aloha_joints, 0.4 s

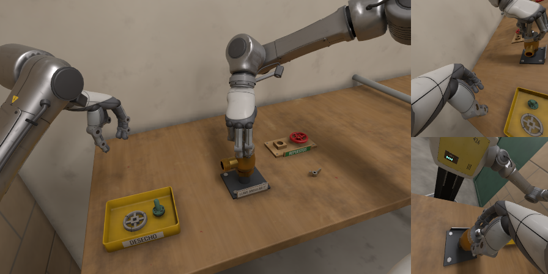R joints 118 33 -121 77 -9 76 65, 535 40 127, 1 -2 -100, -85 53 -1, 42, tips 13 20 134, 26 77 135, 7 79 135, -11 47 60. L joints 49 74 -12 114 93 -87 9, 594 351 192, 0 0 -100, -78 63 0, 39, tips 14 -23 134, 25 -78 135, 7 -79 135, -11 -44 71. Torso joints 548. Base. Camera 57 262 510, 81 -20 -55, -29 -96 -7
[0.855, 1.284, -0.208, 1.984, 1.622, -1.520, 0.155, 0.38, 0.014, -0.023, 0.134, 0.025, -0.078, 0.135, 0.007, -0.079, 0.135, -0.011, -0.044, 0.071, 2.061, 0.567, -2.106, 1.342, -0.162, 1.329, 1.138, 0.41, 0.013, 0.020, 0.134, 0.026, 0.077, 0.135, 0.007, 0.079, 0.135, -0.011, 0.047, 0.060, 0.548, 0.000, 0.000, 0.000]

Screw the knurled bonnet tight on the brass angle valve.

[0.855, 1.284, -0.209, 1.983, 1.620, -1.520, 0.154, 0.38, 0.014, -0.023, 0.134, 0.025, -0.079, 0.135, 0.007, -0.079, 0.135, -0.011, -0.044, 0.071, 2.156, 0.748, -2.199, 1.695, -0.038, 0.729, 1.619, 0.27, 0.014, 0.034, 0.131, 0.025, 0.073, 0.134, 0.007, 0.075, 0.134, -0.011, 0.046, 0.060, 0.548, 0.000, 0.000, 0.000]
